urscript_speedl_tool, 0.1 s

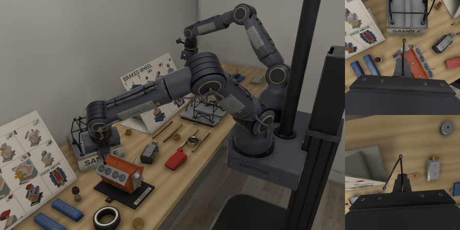R 77 599 1584, -8 99 11, 59 -5 80, 3. L -256 590 762, -19 90 39, 90 0 43, 3. Base. Camera 751, -1 50 87, 100 3 0

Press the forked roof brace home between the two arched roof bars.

speedl(in_tool([-0.190, -0.124, -0.043, 0.16, -0.23, -0.74]), a=5) # right
rq_move(255) # right
speedl(in_tool([0.076, 0.219, 0.020, 0.07, -0.02, -0.17]), a=5) # left
rq_move(254) # left
set_base([0.000, 0.000, 0.00])
